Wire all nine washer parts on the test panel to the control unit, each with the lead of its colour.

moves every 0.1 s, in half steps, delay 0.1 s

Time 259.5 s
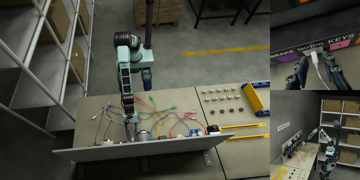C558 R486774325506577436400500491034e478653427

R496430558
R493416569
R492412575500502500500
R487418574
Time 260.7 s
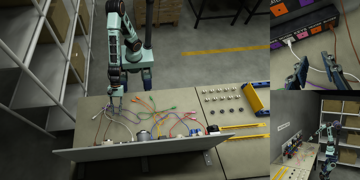C558 R457747360496577436400500506034e466632468

R390528533500542500500
R394530532500548500500
R406534529500548500500
R416540525501548502500
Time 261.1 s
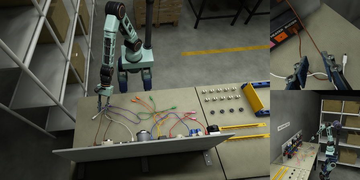C558 R433754368478577440407501536034e469633463

R431548519501544502500
R453554512501538502500
R471560507501530502500e523538427
R489562502499520503500e511538437
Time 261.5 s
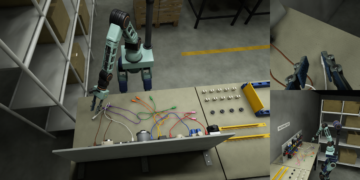C558 R417764372460577450422501563034e475638448

R498544504499512503500e504526459
Re504510485
hold
hold
